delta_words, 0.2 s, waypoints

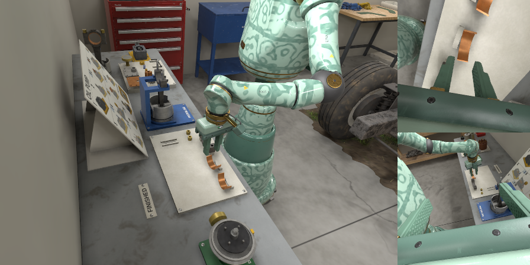R -5 161 1114, 25 40 -88, -95 -6 -30, 110. L 84 549 598, -1 100 0, -85 -1 -52, 31. Base. Camera 612, 5 63 78, 100 -8 0

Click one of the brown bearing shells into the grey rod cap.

R right 0 L down 11 away 1 tipaway 0 B500500500
